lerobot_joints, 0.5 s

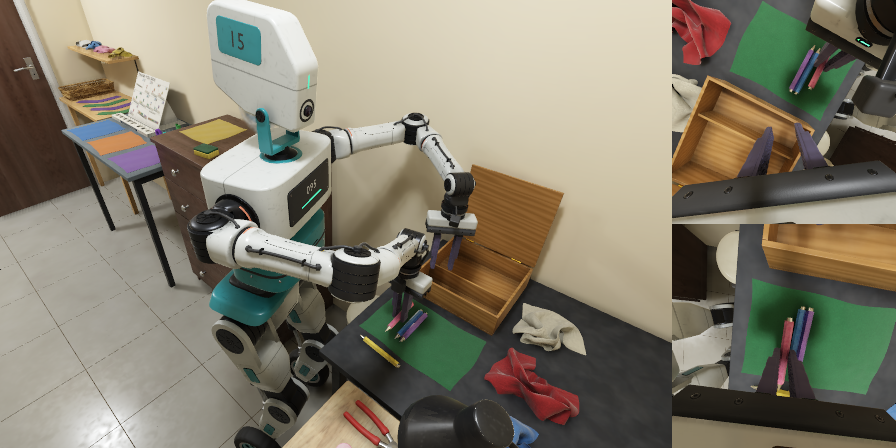R joints 93 3 -112 90 94 -68 12, 397 37 52, -1 -1 -100, 96 -27 -1, 15. L joints 97 45 -102 101 97 -79 -17, 467 195 142, 0 -9 -100, -95 -32 3, 40. Torso joints 368. Base. Camera 543 -703 883, -35 74 -58, 91 42 0
{"right_j1.pos": 93.2, "right_j2.pos": 2.7, "right_j3.pos": -112.2, "right_j4.pos": 90.1, "right_j5.pos": 93.8, "right_j6.pos": -68.4, "right_j7.pos": 11.9, "right_grip.pos": 12, "left_j1.pos": 97.4, "left_j2.pos": 45.5, "left_j3.pos": -102.0, "left_j4.pos": 101.1, "left_j5.pos": 96.9, "left_j6.pos": -78.6, "left_j7.pos": -17.0, "left_grip.pos": 31, "t1.pos": 367.9, "forward.pos": 0.0, "left.pos": 0.0, "turn_left.pos": 0.0}

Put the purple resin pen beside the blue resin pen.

{"right_j1.pos": 91.2, "right_j2.pos": -1.1, "right_j3.pos": -113.6, "right_j4.pos": 84.3, "right_j5.pos": 93.9, "right_j6.pos": -66.9, "right_j7.pos": 11.7, "right_grip.pos": 8, "left_j1.pos": 97.4, "left_j2.pos": 45.5, "left_j3.pos": -101.9, "left_j4.pos": 101.1, "left_j5.pos": 96.9, "left_j6.pos": -78.6, "left_j7.pos": -17.0, "left_grip.pos": 31, "t1.pos": 367.2, "forward.pos": 0.0, "left.pos": -0.1, "turn_left.pos": 0.0}
